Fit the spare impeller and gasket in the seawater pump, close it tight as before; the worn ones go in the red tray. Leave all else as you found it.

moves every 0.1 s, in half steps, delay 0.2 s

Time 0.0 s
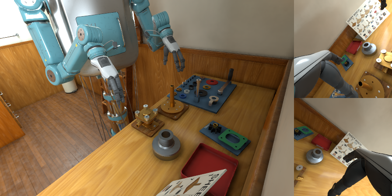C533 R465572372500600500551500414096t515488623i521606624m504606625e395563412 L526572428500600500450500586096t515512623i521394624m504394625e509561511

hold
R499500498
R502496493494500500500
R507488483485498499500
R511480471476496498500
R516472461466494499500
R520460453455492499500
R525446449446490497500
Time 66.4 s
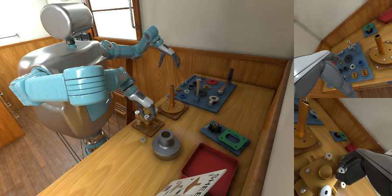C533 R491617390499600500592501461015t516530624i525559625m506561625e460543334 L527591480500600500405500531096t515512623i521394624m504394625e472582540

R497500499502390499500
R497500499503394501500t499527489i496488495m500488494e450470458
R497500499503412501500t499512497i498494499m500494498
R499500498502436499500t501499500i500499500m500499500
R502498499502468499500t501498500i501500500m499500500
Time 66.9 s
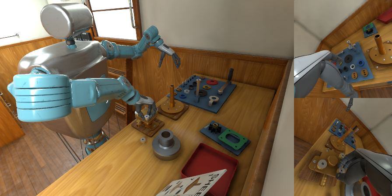C533 R490617390499600499579502562016t515531624i525560625m506562625e445536316 L527591480500600500405500531096t515512623i521394624m504394625e471582540

R500498500502498499500i500501499m500501499
R498496501500536500500t500499499i500502499m500502499e501534485
R499490498500574500500t500497500i500504500m500504500
R502488499500598500500t499495500i500508500m500506500
R503494501501608497500t499496501i498508501
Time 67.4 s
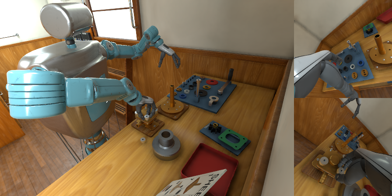C533 R490616390499600499586501551022t517527623i526563625m506565625e445539315 L527591480500600500405500531096t515512623i521394624m504394625e471582540

R503498501499614498500i498505500
R500500500500616500500e564508588
R499500498500616500500
R499502498498616501500t499501500e548500596
R498500501498614501500
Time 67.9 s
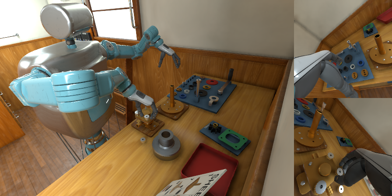C533 R491615390499600501593501462032t516523624i524570625m506570625e457542328 L527591480500600500405500531096t515512623i521394624m504394625e472582540

R498500501498614501500e527492584
R497502499499614503500e518484576
R500500500498616501500e515518550
R501500502499614498500e515568520
R499502498500614500500
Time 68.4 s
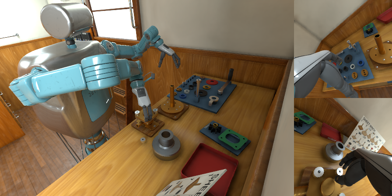C533 R490615389500600501512501401032t515524624i524570625m506570625e466542350 L527591480500600500405500531096t515512623i521394624m504394625e472582540

R499502498500614500500
R498500501500614500500e501520497
R498500501500614500500e496488489
R499500498500614500500
R500498500500614500500
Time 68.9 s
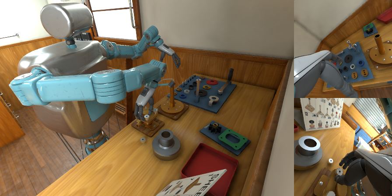C533 R490615390500600501413500450032t515524624i524570625m506570625e468553352 L527591480500600500405500531096t515512623i521394624m504394625e471582540

R500502500500614500500
R500500500500614500500
R500500500500614500500
R500502500500614500500
R500504500500614500500
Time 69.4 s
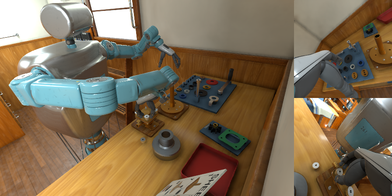C533 R490615390501600500409501542032t515524624i524570625m506570625e464554339 L527591480500600500405500531096t515512623i521394624m504394625e471582540

R498506501502604499500t500505500i500496500m500496500
R498506501502586499500
R500506500502560499500t500505500m501496500
R500504500502530499500t500499500i500496500m501496500
Rt500499500m500496501
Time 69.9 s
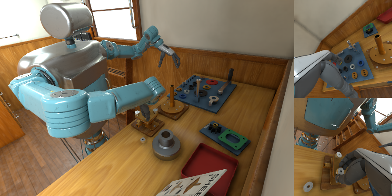C533 R490617390500600500482500598024t515528625i524567625m506567625e450550317 L527591480500600500405500531096t515512623i521394624m504394625e471582540

Ri500496501m500496501
Ri500496500m500495500
R500500500500488500500i500495500m500494500
R500500500498466501500i500494500m500499500
R499502498498440501500t501506499i499498499m500497498
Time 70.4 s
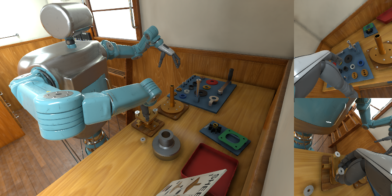C533 R490617390500600500483500599020t515526625i524561625m507562626e450551317 L527591480500600500405500531096t515512623i521394624m504394625e471582540

R499502498500412500500t501518495i498493497m499491495
R499500498500394500500t502528490i497488495m499486493
R499500498500388500500t502526491
R499500498499386498500t502528490i498486495m499486494
R500500500499386498500t503530488i498485494m499484493
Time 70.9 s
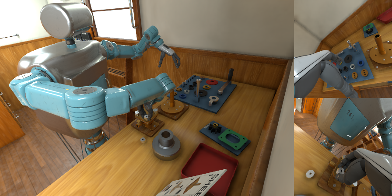C533 R490617390500600500417500556016t516529624i523560625m506561625e461556333 L527591480500600500405500531096t515512623i521394624m504394625e472582540

R500500500498386501500e526488580
R500500500498386501500
R500500500499386498500t502530488
R499500498499386498500e505498528
R500500500499386498500e502502512
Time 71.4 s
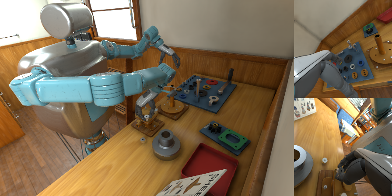C533 R490617389500600501410500456015t516530624i525560625m506560625e468554352 L527591480500600500405500531096t515512623i521394624m504394625e472582540

R500500500500386500500e500500500
R500500500500386500500
R500500500499386498500t500530487
R500500500499386498500
R500500500500388500500
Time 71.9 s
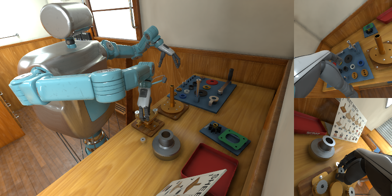C533 R490617389500600500493500400015t516530624i525560625m506560625e467551351 L527591480500600500405500531096t515512623i521394624m504394625e471582540

R500500500501388502500
R500500500501388502500
R498500501500388500500
R498500501500386500500
R498500501501386502500
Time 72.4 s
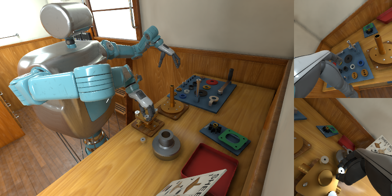C533 R491617390500600500576500435015t515530624i525560625m506560625e463544340 L527591480500600500405500531096t515512623i521394624m504394625e471582540

R497500499501388502500
R497500499503390501500
R497500499501392502500e448476446
R497500499501402502500t501519493i497490496m500489495
R499500498503426501500t500504499i499497499m500497499
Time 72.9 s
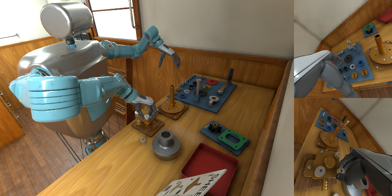C533 R490617390500600499594500533015t515530624i525560625m505561626e449541318 L527591480500600500405500531096t515512623i521394624m504394625e471582540

R500498500503454501500t500499500i500501500m500499500
R502498499503486501500t500499500m500501500
R500498500501518502500t500498500i500501500m500501500
R499494498501558502500t500498500i500502500m500502500e504542488 Le500498500
R502490499501588502500t500494500i500508500m500507499
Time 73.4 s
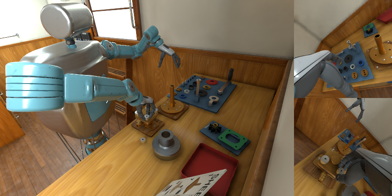C533 R490616390500600499573500569020t515528624i525562625m505563626e444534316 L527591480500600500405500531096t515512623i521394624m504394625e472582540

R504492499500606500500t501496500m501507498
R502496499500612500500i499505500
R503498501499614498500m501502500
R502500499499616498500m500499500e562506595
R500502500500616500500e554500600
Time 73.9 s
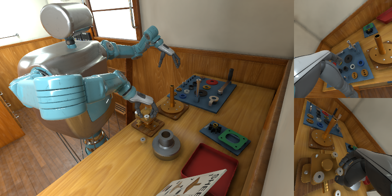C533 R491615390499600500599501483032t515523624i524570625m506571625e455542325 L527591480500600500405500531096t515512623i521394624m504394625e472582540

R498500501498616501500m500499500
R497500499499616503500e533508584
R497502499499614503500e522492577
R500500500498614501500e517496566
R499498503499614498500e515538537
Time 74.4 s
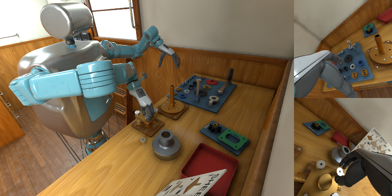C533 R490615389499600501542501409032t515523624i524570625m506570625e464544344 L527591480500600500405500531096t515512623i521394624m504394625e471582540

R498500501500614500500e513572513
R499502498500614500500
R499502498500614500500
R498500501500614500500e501496497
R500502500500614500500e497480486
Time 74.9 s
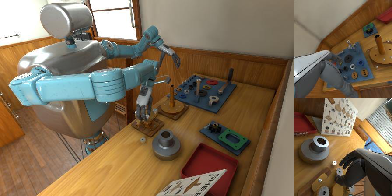C533 R490615389500600501442501419032t515523624i524570625m506570625e468553353 L527591480500600500405500531096t515512623i521394624m504394625e471582540

R502500499499614498500
R500500500500614500500
R498500501500614500500
R500500500500614500500
R500500500500614500500
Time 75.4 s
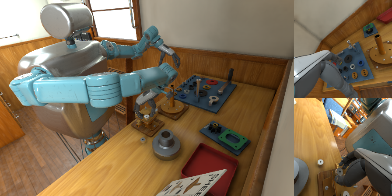C533 R490615390501600500401501511032t515523624i524570625m506570625e466553346 L527591480500600500405500531096t515512623i521394624m504394625e472582540

R500502500502614499500
R500504500502612499500i500498500m500498500
R500506500502596499500t500503501i500495500m500495500
R498508501502576499500i500495500
R498506501502544499500t500504500i500495500m500495500
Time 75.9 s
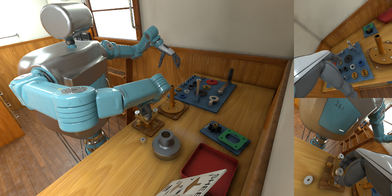C533 R490616390500600499466501594029t515524624i524568625m506568625e453551320 L527591480500600500405500531096t515512623i521394624m504394625e471582540

R498502501500516500500t500505500i500495500m500495500
R500500500t500505500i500495500m500495500
Rt499500500i500495500m500495500
R500500500500496500500t500502500i500499500m500499500
R500502500500478500500t501513496i499495498m500495497
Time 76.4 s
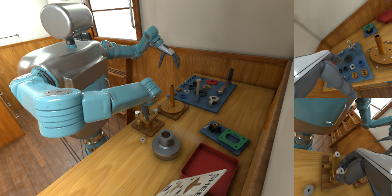C533 R490616390500600499486501599019t515528625i524561626m506562626e450549317 L527591480500600500405500531096t515512623i521394624m504394625e472582540

R499502498500454500500t502526492i498490496m499490495
R499500498500426500500t503533486i497484493m499485492
R500500500500402500500t503531487m499485493
R500500500500388500500t503531487i497484494m499484493
R498500501500386500500
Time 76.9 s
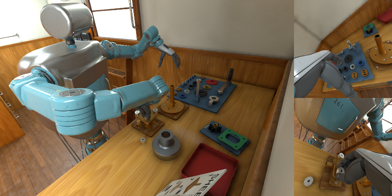C533 R490617390501600500447501585015t516530624i524560625m506561625e454553322 L527591480500600500405500531096t515512623i521394624m504394625e472582540

R498500501498386501500
R498500501497386499500
R498500501497386499500
R500500500499386498500
R500500500500386500500
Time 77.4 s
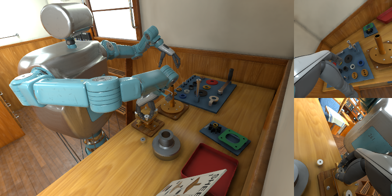C533 R490617389500600501401501486015t517530624i524560625m505560625e467555347 L527591480500600500405500531096t515512623i521394624m504394625e472582540

R500500500498386501500t500532487m501487494e505496526
R500500500497386499500e500502506
R500500500499386498500
R500500500501386497500
R500500500500386500500
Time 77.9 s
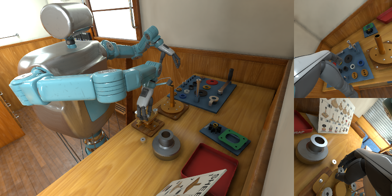C533 R490616390500600500462500407015t517530624i524560625m507561625e468553353 L527591480500600500405500531096t515512623i521394624m504394625e471582540

R500500500500386500500
R500500500500388500500
R500500500500388500500
R500500500500386500500
R500500500501386502500
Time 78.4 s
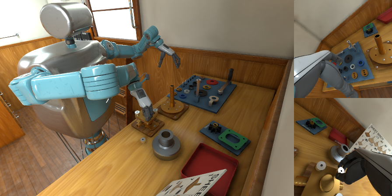C533 R490616390500600500561500421015t516530624i524560625m507561625e464545342 L527591480500600500405500531096t515512623i521394624m504394625e471582540

R500500500501388502500
R500500500500388500500
R500500500500388500500t502531487m498484492
R500500500501390502500
R499502498501396502500e454472459 Le502500499
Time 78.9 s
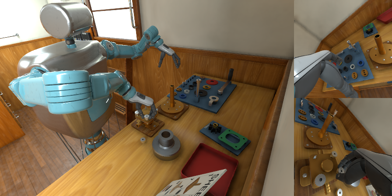C533 R490616390500600499600500503015t514530624i524560625m507562626e454541324 L527591480500600500405500531096t515512623i521394624m504394625e471582540

R499500498503414501500
R502500499503438501500
R502494499503466501500
R502488499
R502490499500498500500
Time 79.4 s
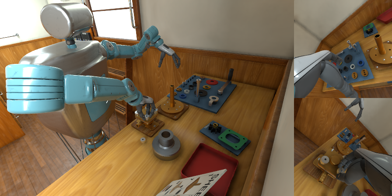C533 R490616390500600499568500574015t514531624i524560625m505562625e444533316 L527591480500600500405500531096t515512623i521394624m504394625e471582540

hold
R502498499
hold
hold
R500494500t505531487
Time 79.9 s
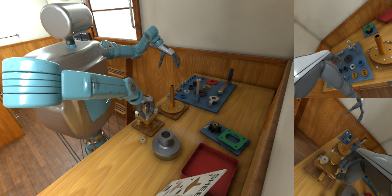C533 R490615390500600500567500574015t514531624i524560625m505561625e444532316 L527591480500600500405500531096t515512623i521394624m504394625e471582540

R500484500
R500476500
R500472500500502500500
R498478488500520500500e485498488
R495492472500548500500e483518476
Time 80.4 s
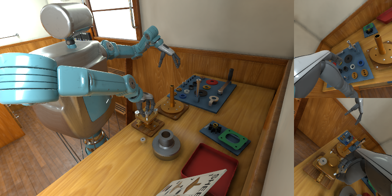C533 R490611390500600500567500574015t515531624i524560625m505561625e442530316 L527591480500600500405500531096t515512623i521394624m504394625e471582540

R495500461500566500500
R496500459500570500500
R494508453500582500500
R494516445500596500500
R492526441500604500500e531518521
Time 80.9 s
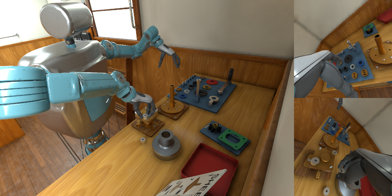C533 R489609381499600499594501533015t515531624i524560625m505561625e439532311 L527591480500600500405500531096t515512623i521394624m504394625e471582541

R492532439500608500500e540516531
R494536439500608500500e544520536
R491538437498608501500i496483493
R491540437499608503500e535530528
R491540437499608503500e530530526
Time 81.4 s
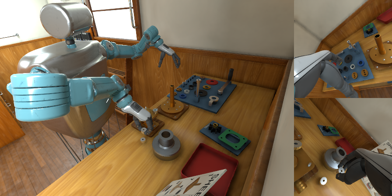C533 R487617365500600501581501441015t515531624i524560625m505561625e446538315 L527591480500600500405500531096t515512623i521394624m504394625e471582540

R490542440498606501500e522534514
R492548441498604501500e514544504
R496546451500586500500
R492548465500562500500
R495540480498536501500
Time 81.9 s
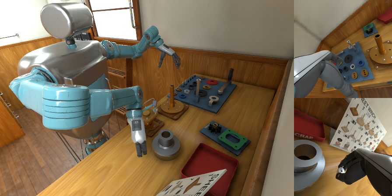C533 R485628349500600501497501400015t515530624i523560625m505561625e452547320 L527591480500600500405500531096t515512623i521394624m504394625e471582541

R499530492498514501500
R501518497
R500510500t503528489i498485494m500486493
Rt501513496i499493498m500493497
Rt500499500i500501500m500500501
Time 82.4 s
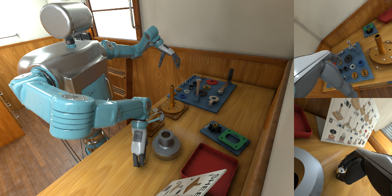C533 R484637345500600500475500403015t515530624i523560625m505561625e453555320 L527591480500600500405500531096t515512623i521394624m504394625e471582541

Rm500501500
Rt500499500i500502500m500502500
Rt500499500i500502500m500502500
Rt500497500i499504500m500504500
Rt500493500i500509500m500509500
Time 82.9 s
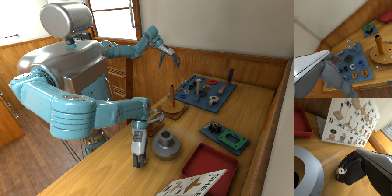C533 R484637345500600500475500403021t515527625i523563626m505563626e453555320 L527591480500600500405500531096t515512623i521394624m504394625e471582540

Rt500495500i500507500m501507500
Rt500498500i501504500
Ri501501500
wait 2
R500490500
R500480500
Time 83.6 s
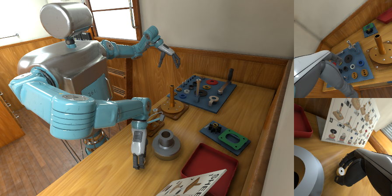C533 R484637345500600500475500403034t515522625i524571626m506571626e453555320 L527591480500600500405500531096t515512623i521394624m504394625e471582541

R500464500
R501456504500506500500
R508460523500530500500e513482519
R512470542500558500500e530478545
R516474554500570500500e536484555
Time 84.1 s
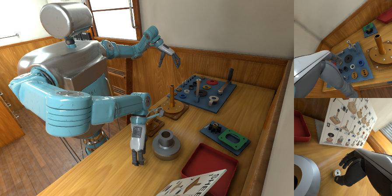C533 R484630346500600500474500404034t515522625i524571626m506571626e452551319 L527591480500600500405500531096t515512623i521394624m504394625e471582541

R517472555500574500500e532482557
R518466564500588500500e526488552
R522458575500600500500e523498547
R522454581503606501500e517502537
R521456579502608499500
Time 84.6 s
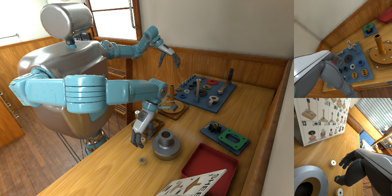C533 R489620361501600500415501447034t515522625i524571626m506571626e462547335 L527591480500600500405500531096t515512623i521394624m504394625e472582540

R523466579500608500500
R523478579500608500500
R523488579502608499500
R523496579502608499500
R522502575502606499500
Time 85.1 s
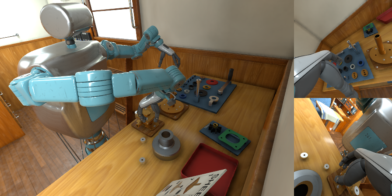C533 R496611383501600499410501543034t515522625i524571626m506571626e463547338 L527591480500600500405500531096t515512623i521394624m504394625e471582540

R520508571502598499500
R514518554502576499500
R508528535502550499500t500504500i500496500m500496500
R503530516501524497500t500506500i500494500m500494500
R501524504t500506500i500494500m500494500
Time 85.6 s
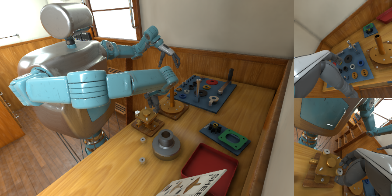C533 R501613401499600499471501596033t515523625i524571626m506571626e461545334 L527591480500600500405500531096t515512623i521394624m504394625e471582540

Rt500505500i500494500m500494500
R498506501500500500500t500500499i500494500m500494500
R498502501t500499500i500494500m500494500
Ri500500499m500494500
R499500498500496500500t501509498i499496498m500497498
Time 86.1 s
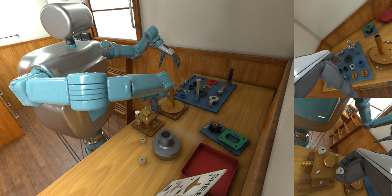C533 R501617402500600500478500597020t515527625i524562626m506562626e461547334 L527591480500600500405500531096t515512623i521394624m504394625e471582540

R499502498500480500500t502522494i498490497m500493496
R500502500500462500500t504532488i497484494m499487492
R500500500500440500500t503529489
R498500501500424500500t503529488i497484494
R498500501500406500500t504530487i497483493m500486493
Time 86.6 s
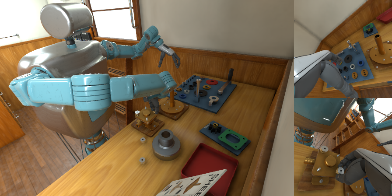C533 R501617402500600500459500591016t515529624i524561626m506560625e464550339 L527591480500600500405500531096t515512623i521394624m504394625e471582540

R498500501499390498500e529544602
R498500501499384498500e522552607
R497500497498384501500
R499500496497384499500
R499500496497382499500
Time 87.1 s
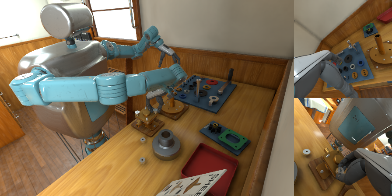C533 R501618402500600501402500521016t515530624i524561625m507559625e469560364 L527591480500600500405500531096t515512623i521394624m504394625e471582540

R501498496497382499500t504528490i497485495m498489495
R502500495500382500500t504529488i497484494m498488494
R502500495500384500500t504531488i497483494m498487494e501486485
R503500497500384500500t504530488e501498466
R503500497500384500500e501496453
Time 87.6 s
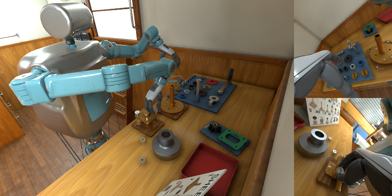C533 R500617402500600501428500430016t515530624i524561625m506559625e469556373 L527591480500600500405500531096t515512623i521394624m504394625e471582540

R502500499502384499500e499496443
R502500499502384499500e497504429
R503500501502384499500e493504424
R503500501500384500500
R503500501500382500500
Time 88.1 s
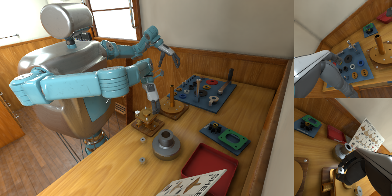C533 R501617401500600500527500404015t514530624i524561626m505558625e469556360 L527591480500600500405500531096t515512623i521394624m504394625e472582540

R503500501501382502500
R501500502501384502500
R501500504501384502500
R499500504501386502500
R499500503502394499500e462486439
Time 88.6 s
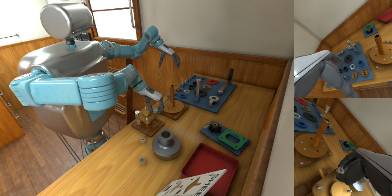C533 R501617401500600499599500489015t514530624i524561626m505558625e461549332 L527591480500600500405500531096t515512623i521394624m504394625e472582540

R497500503503406501500
R497500503501418502500t503519494i498489496m500493497
R497500503500434500500t500503499i500498499m500499499
R497500503502456499500t500499500i500501500m500501500
R499498503501486502500t500499500i500501500m500501500
